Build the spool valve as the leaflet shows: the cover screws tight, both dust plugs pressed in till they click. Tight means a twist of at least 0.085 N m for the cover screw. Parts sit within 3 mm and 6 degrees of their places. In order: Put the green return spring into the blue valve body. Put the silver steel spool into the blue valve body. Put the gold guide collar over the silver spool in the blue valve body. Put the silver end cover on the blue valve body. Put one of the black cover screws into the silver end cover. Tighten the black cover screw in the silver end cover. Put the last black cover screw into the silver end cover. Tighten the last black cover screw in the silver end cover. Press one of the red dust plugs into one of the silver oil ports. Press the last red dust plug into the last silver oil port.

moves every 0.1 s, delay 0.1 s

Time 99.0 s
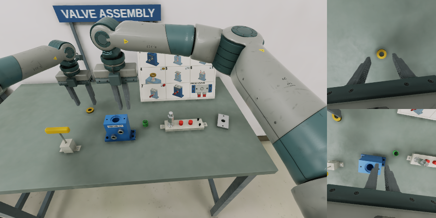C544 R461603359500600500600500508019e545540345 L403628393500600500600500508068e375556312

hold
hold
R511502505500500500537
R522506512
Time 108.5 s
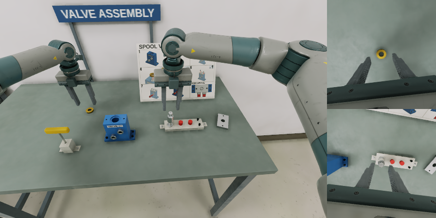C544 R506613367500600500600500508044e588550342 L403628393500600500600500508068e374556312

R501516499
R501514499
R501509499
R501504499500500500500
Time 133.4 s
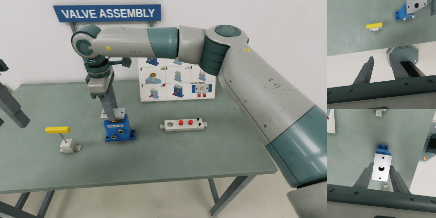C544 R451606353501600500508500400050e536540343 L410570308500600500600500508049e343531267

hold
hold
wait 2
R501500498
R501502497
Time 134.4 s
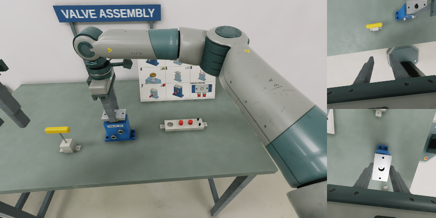C544 R452607353501600500508500400050e536541343 L410570308500600500600500508049e343531267

R501505499
R501505499
R501505499
R501505499
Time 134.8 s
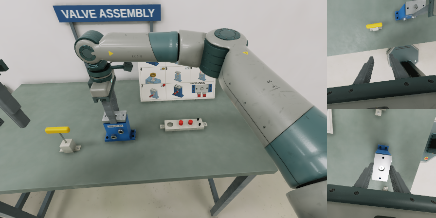C544 R452610353501600500508500400050e536542344 L410570308500600500600500508049e343531267

R501503499
R501501499
hold
hold
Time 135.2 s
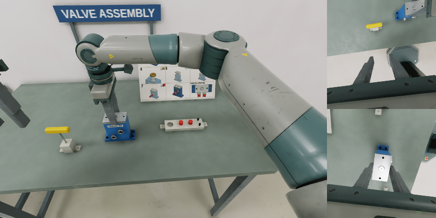C544 R452611353501600500508500400050e536543344 L410570308500600500600500508049e343531267

R501499499500500500515
R501499499500500500510
hold
hold
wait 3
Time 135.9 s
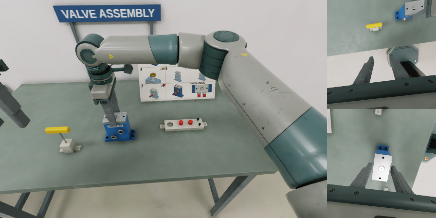C544 R452611353501600500508500400060e536543344 L410570308500600500600500508049e343531267

hold
R502486499
R505475500500497500500
R523474502500483500500
R545485505500467500500
R564499508500454500500
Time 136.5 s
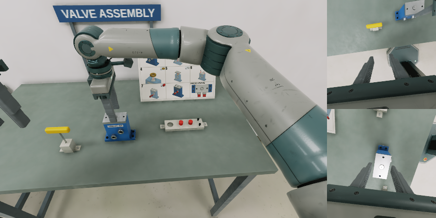C544 R456605353501600500518500402060e543539345 L410570308500600500600500508049e343532267

R573509510500447500500
R575515509499444500500
R575517509499444500500
R575516509499444499500
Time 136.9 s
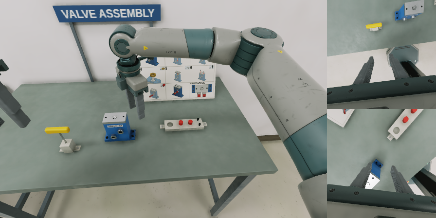C544 R479608357500600501573501431060e567544346 L410569308500600500600500508049e343532267

R575517509500444499500
R576517509500443499500
R576517509500443499500e565512482
R576517510500443499500
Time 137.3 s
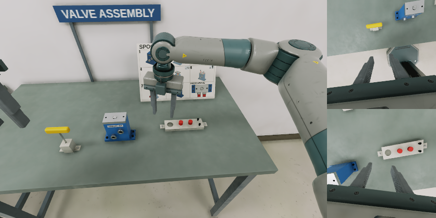C544 R505614360500600501600501493060e592550341 L410570308500600500600500508049e343532267

R575516510500444499500
R573517509500445499500
R567517508500449500500
R548520506500463500500
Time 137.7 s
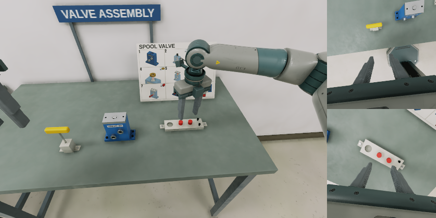C544 R531620364499600501583500556060e613554332 L410569308500600500600500508049e342532267

R528522503500479499500
R511517500500491499500
hold
R500502499
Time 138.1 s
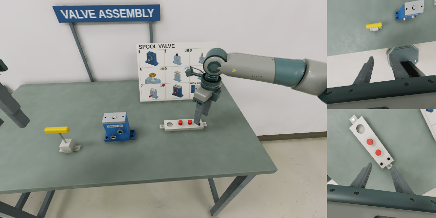C544 R540627366499600500565500576060e618557329 L410569308500600500600500508049e342532267

hold
hold
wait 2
R499499499
hold
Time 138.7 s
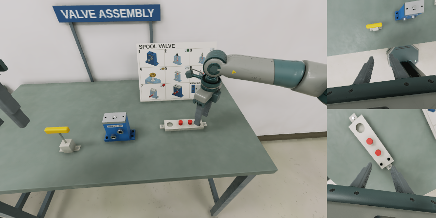C544 R540627366500600500565500576060e618558329 L410569308500600500600500508049e342532267

hold
hold
R500508499500500500465
R500517499
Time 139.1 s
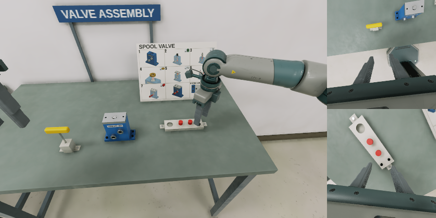C544 R540627366500600500565500576058e617558329 L410569308500600500600500508049e342532267

R500522499
R501519500
R501512499
R501505499500501500500
